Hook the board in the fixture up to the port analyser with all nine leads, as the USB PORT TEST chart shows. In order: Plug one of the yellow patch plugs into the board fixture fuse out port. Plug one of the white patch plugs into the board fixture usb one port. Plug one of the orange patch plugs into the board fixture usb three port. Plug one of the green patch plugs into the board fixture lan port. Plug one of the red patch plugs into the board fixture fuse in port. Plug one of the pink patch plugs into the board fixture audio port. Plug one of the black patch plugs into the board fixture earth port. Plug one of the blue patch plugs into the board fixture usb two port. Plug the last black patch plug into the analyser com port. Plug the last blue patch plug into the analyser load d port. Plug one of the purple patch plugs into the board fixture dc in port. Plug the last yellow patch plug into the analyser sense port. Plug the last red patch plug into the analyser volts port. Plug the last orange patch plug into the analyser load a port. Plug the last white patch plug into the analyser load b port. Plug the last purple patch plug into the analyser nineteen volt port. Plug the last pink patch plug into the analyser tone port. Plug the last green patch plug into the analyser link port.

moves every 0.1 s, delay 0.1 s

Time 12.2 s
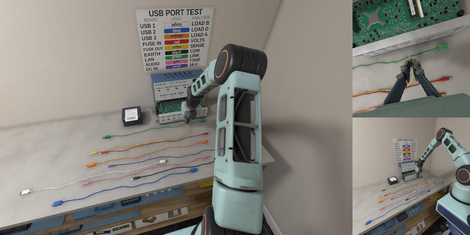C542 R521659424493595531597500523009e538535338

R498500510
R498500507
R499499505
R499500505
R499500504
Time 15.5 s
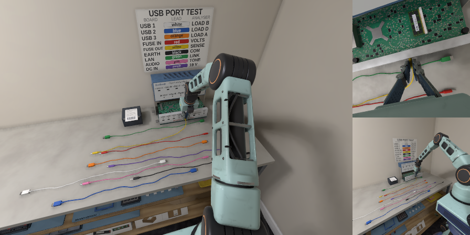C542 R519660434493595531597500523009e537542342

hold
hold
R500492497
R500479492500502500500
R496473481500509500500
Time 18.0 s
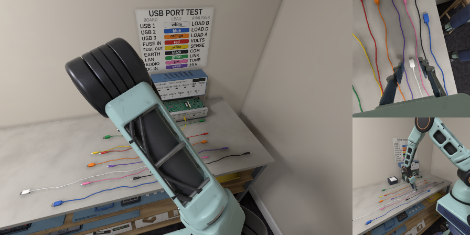C542 R484662361530595507524500403049e478525305

hold
R500500500
hold
R500499500500501500500
R500500500
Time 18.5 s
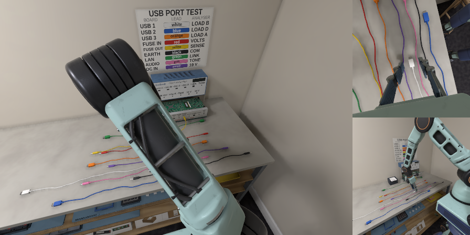C542 R484663361530595507524500403049e478526305

hold
R502501501500500500460
R507501502500500500460
R513501503500500500460
R516502505501500500464
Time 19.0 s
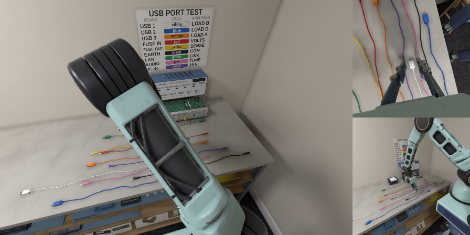C542 R486663361530595507523500403029e478526306

R517503505
R515502504
R509501503
hold
R501500500
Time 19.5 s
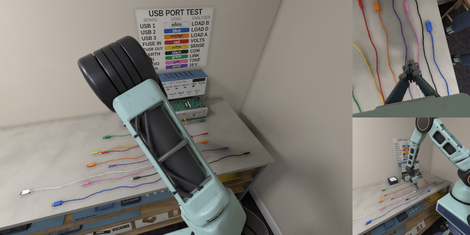C542 R493664363530595508523500403000e480525308

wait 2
R500501500
R500504500
R500506500
R500506500
R500506499
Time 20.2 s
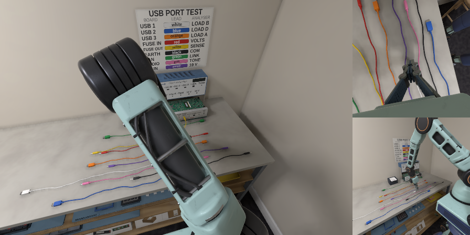C542 R493665363530595508523500403000e480526309

R500506499
R500506500500500499500
R500505500
R500505500
R500505500500500500522
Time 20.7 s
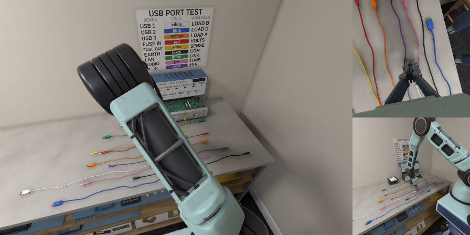C542 R493669363531595508523500403000e478529310

R500500500
hold
hold
hold
hold
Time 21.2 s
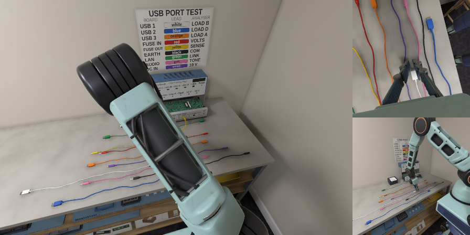C542 R493668363531595508523500403019e478529310

hold
R495502498
R490502497
R483502496
R479502495
R481503495
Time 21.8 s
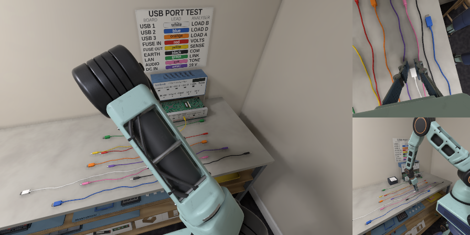C542 R490668362532595508523500403021e476529309

R485503496500500501478
R491503498
R495503499
R497503500
hold
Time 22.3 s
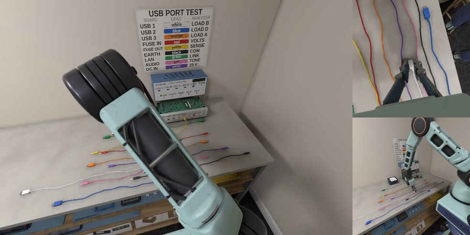C542 R484668361531595508523500403015e474530307

hold
hold
hold
R498487501500499500500
R498471504500496500500
R501464515499488500500
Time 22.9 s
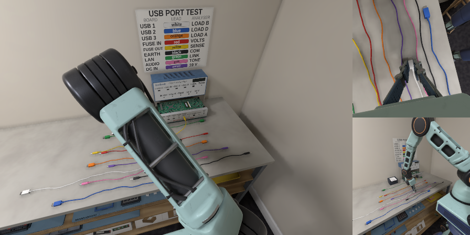C542 R484666361531595508524500403014e475528306

R502469526499479500500
R502481533500474500500
R501493534500472500500
R501498535500472500500
R502499535501472500500
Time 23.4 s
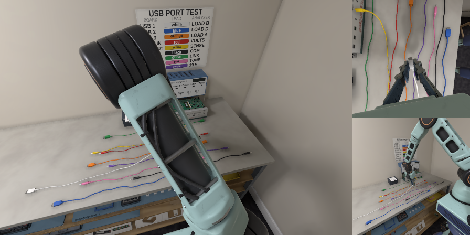C542 R485653374526595518559499419014e485521306

R501498534501471500500
R501498534501471501500
R501499534500471501500
R501499534500472501500
R501498534500472500500
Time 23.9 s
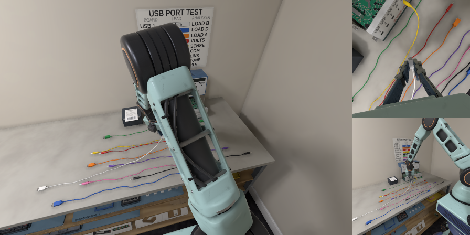C542 R486653393513595529592499461014e495522316

R501498534501471500500
R501501536501471501500
R500506538500473501500
R498513534500481501500
R497518528500488501500
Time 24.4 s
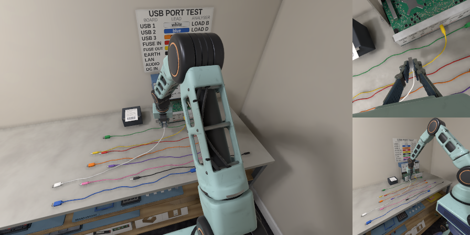C542 R486653413497595531599499512014e513528330

R496517518501494500500
R497512510
R498506506
R499502505
R499500504
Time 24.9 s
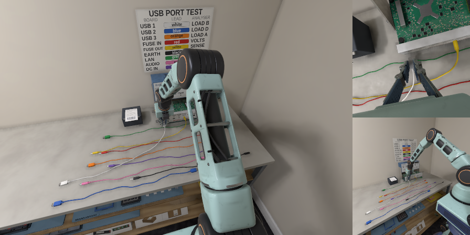C542 R485660422493595531597499523014e516537339

hold
R499500501
hold
hold
hold
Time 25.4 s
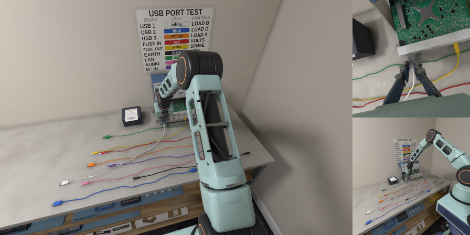C542 R484660423493595531597499523014e515538339

R501499501
R501498503
R501498504
R500499505
R499499506
R498499506
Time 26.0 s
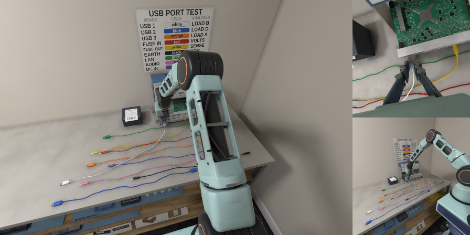C542 R485659425493595531597499523014e516539340

R499500505
R498499507501500501500
R498499508502500501500
R498499509
R497499510
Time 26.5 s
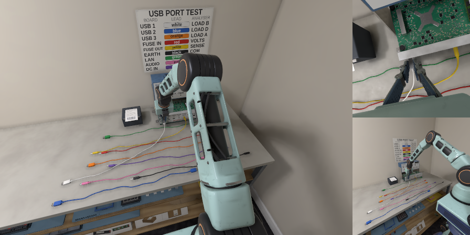C542 R484659427493595530597500523014e516540341

R497499510503500501500
hold
hold
R499499503501500500500
R500500499
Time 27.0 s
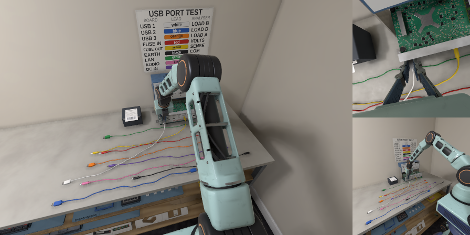C542 R484659428493595531597500523014e516541342

R501500498500500500500
hold
hold
R500500498500500500510
R500500498500500500508
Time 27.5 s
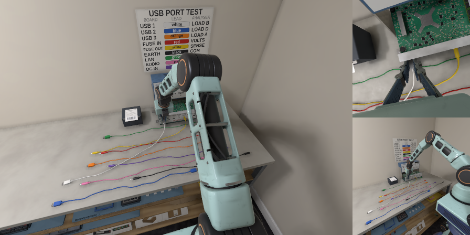C542 R484659427493595531597500523014e516540341

hold
hold
R501498499
R502485496
R504470492500501500500
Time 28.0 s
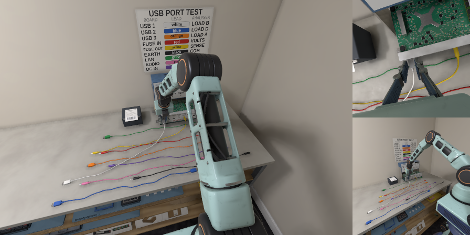C542 R484659427493595531597500523022e516540340

R511462489500507500500e506474480
R519466485499514500527e503473477
R527481484499521500500e496479480
R532497483499526500500e490486485
R535506483499528499500e488491489
